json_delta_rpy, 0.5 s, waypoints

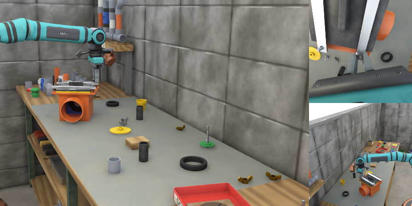R 662 437 186, 0 0 -100, -36 93 0, 18. Camera 780 -1530 547, 9 97 -24, 100 -9 2

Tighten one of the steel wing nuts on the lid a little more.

{"arm": {"position": {"x": 0.4, "y": -0.2, "z": -0.5}, "rotation": {"roll": -0.1, "pitch": 0.1, "yaw": -0.2}, "grip": 0.33}}
